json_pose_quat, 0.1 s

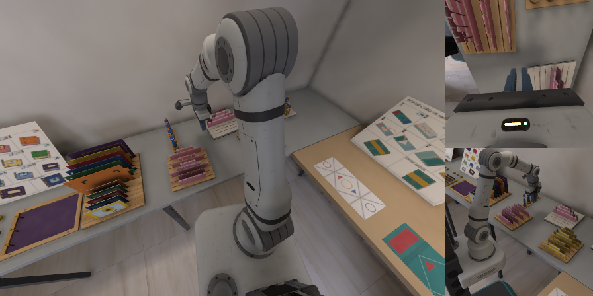R 529 127 969, 1 0 -100, 98 22 1, 10. Camera -4 136 1482, 60 -12 -79, -19 -98 0
{"arm": {"position": [0.529, 0.127, 0.969], "rotation": [0.003, 0.626, 0.780, 0.001], "gripper": 0.010}}

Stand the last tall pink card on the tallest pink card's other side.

{"arm": {"position": [0.481, 0.157, 0.966], "rotation": [0.001, 0.633, 0.774, 0.002]}}
